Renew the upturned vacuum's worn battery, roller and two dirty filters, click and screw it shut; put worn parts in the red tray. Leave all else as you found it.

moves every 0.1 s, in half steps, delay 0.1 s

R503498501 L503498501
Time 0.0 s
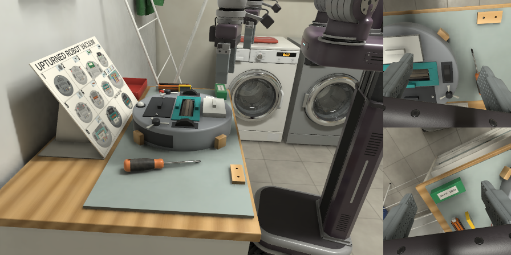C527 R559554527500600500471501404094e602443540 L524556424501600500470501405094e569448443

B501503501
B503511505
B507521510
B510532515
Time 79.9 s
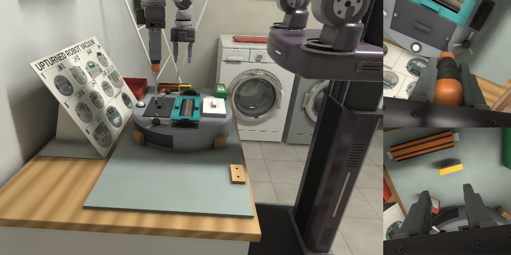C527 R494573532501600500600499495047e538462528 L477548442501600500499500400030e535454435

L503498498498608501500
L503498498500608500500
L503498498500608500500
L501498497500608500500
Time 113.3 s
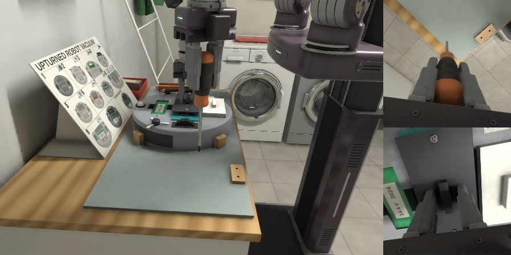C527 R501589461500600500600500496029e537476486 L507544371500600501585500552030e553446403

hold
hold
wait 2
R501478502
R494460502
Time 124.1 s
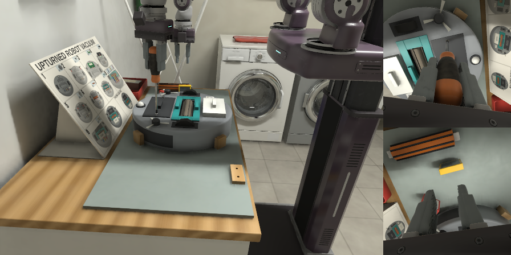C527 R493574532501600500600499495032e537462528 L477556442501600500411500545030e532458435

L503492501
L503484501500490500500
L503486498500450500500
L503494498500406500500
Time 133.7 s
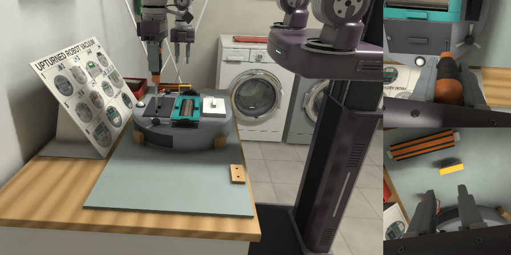C527 R493574532501600500600499495032e537462528 L477556442500600500461500408030e533458435

L502502499500620500500
L502502499499620498500
L502502499497620499500
L502502499498620501500
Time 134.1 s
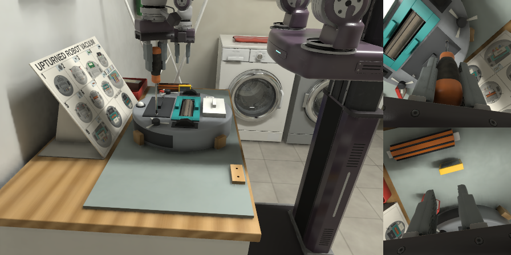C527 R493574532501600500600499495032e537462528 L477556442500600500404500471030e532458435

L502502499500620500500
L502502499500614500500
L502502499500572500500
L502502499500528500500
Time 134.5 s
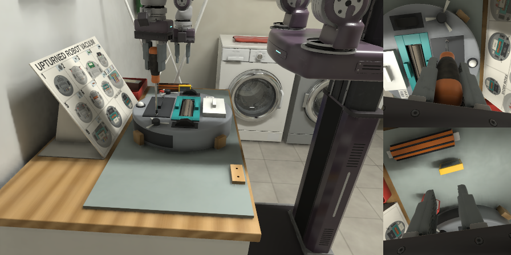C527 R493574532501600500600499495032e537462528 L477557442500600500410500543030e532458435

hold
hold
L504494500
L504486500500492500500
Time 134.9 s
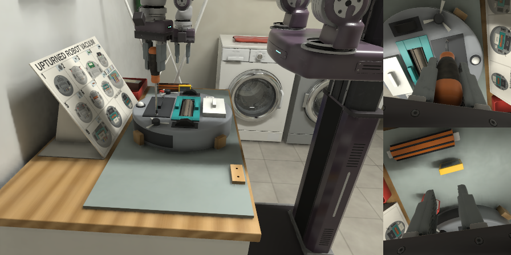C527 R493574532501600500600499495032e537462528 L477556442500600500411500545030e532458435

L504484500500452500500
L503492498500408500500
L504496500500386500500
L503498501500382500500
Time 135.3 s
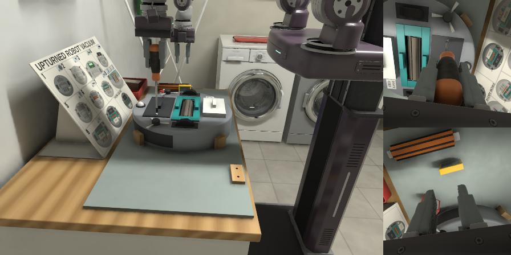C527 R493574532501600500600499495032e537462528 L477555442500600500401500490030e533457435

L503498501500382500500
L503498501502382499500
L503498501502382499500
L503498501500382500500
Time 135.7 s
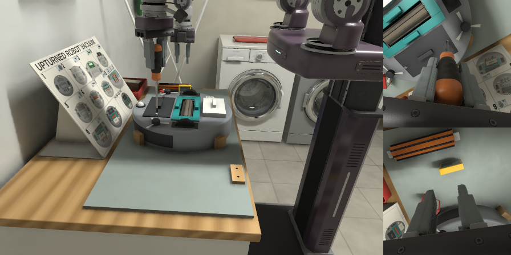C527 R493574532501600500600499495032e537462528 L477555442501600500444500417030e533457435

L504498502500382500500
L504498502500382500500
L501498502500382500500
L501498502501382502500
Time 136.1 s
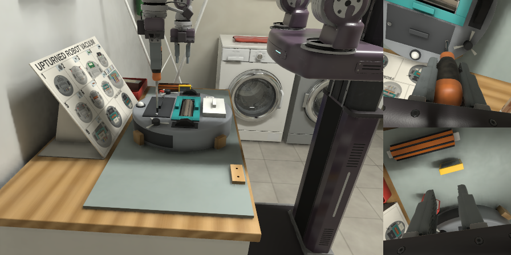C527 R493574532501600500600499495032e537462528 L477555442501600500529499404030e533457435

L501498502501382502500
L502496499500382500500
L500496500502382499500
L500498500501382502500
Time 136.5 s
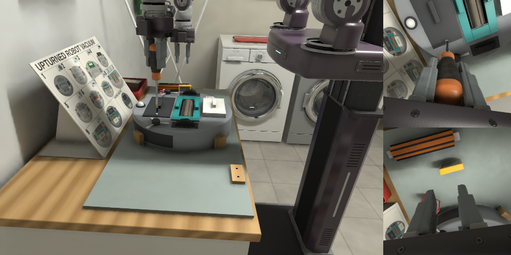C527 R493574532501600500600499495032e537462528 L477555442501600500592499460030e533457435

L500498500501382502500
L502498499500382500500
L502498499500382500500
L502498499500382500500
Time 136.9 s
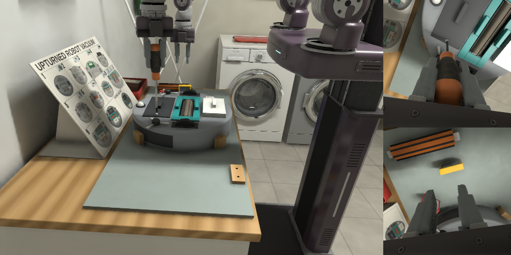C527 R493574532501600500600499495032e537462528 L477555442501600500589500546030e533457435

L502498499500382500500
L501500497500388500500
L502508499500430500500
L503514501500482500500
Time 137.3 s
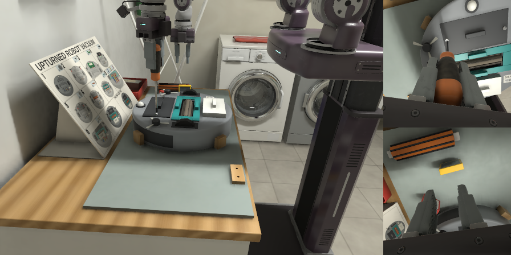C527 R493574532501600500600499495032e537462528 L476556442501600500535500594030e532458435

L503510501500546500500
L503504501500594500500
L504502500500614500500
L504502500500618500500
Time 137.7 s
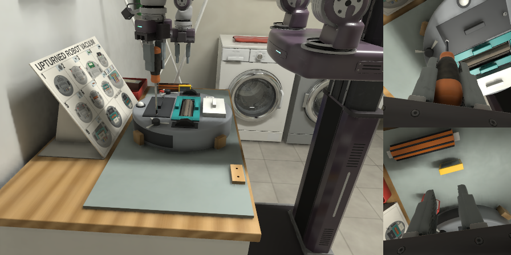C527 R493574532501600500600499495032e537462528 L477557442500600500579500562030e532458435

L504502500500620500500
L504502500500622500500
L504502500500620500500
L504502500499620498500
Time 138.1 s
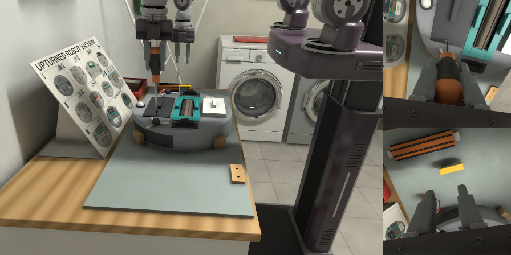C527 R493574532501600500600499495032e537462528 L477557442500600500598500479030e533458435

L504502500499622498500
L504502500499620498500
L503502498500620500500
L503502498500620500500
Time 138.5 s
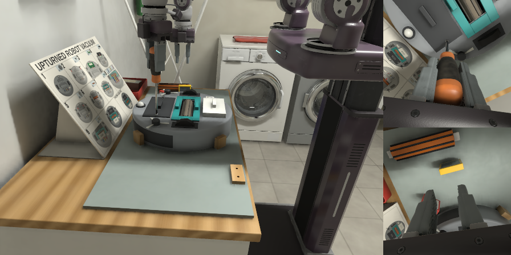C527 R493574532501600500600499495032e537462528 L477557442500600500546500411030e533458435

L503502498499620498500
L503502498499620498500
L503502498499620498500
L503502498499620498500
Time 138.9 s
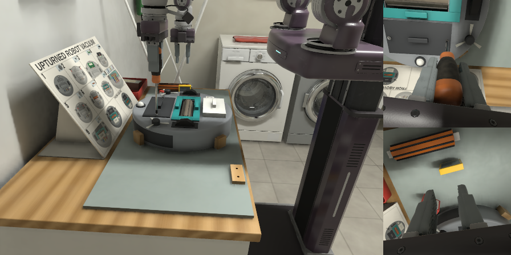C527 R493574532501600500600499495032e537462528 L477557442500600500451500413030e533458435

L503502498500620500500
L503502498500620500500
L502502499497620499500
L502502499497620499500
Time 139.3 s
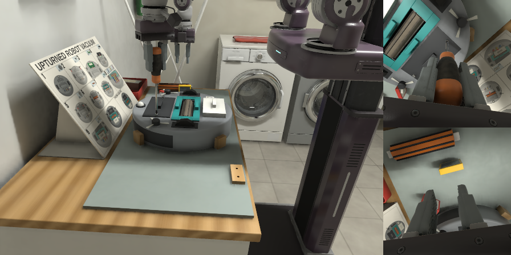C527 R493574532501600500600499495032e537462528 L477557442500600500402500482030e533458435

L502502499500620500500
L502502499500612500500
L502502499500572500500
L502502499500528500500
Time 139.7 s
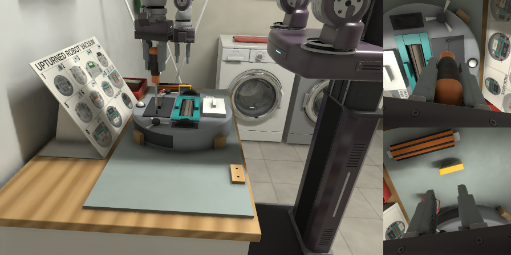C527 R493574532501600500600499495032e537462528 L477557442500600500409500543030e532458435

hold
hold
L502494499
L503486498500494500500
L503486498500454500500
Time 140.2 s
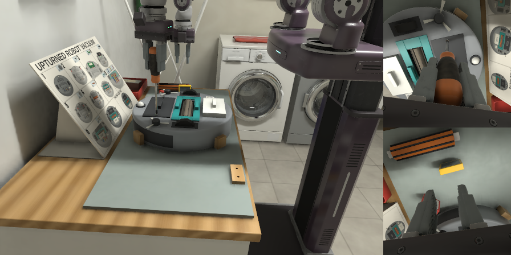C527 R493574532501600500600499495032e537462528 L477555442501600500408500539030e533458435

L504492500500408500500
L504496500500386500500
L503496501500382500500
L503498501500382500500
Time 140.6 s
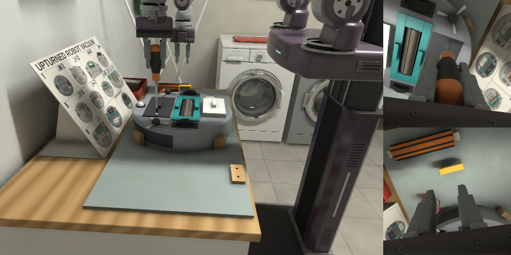C527 R493574532501600500600499495032e537462528 L477555442500600500405500469030e533457435

L503498501500382500500
L504498502502382499500
L504498502502380499500
L503498501500382500500
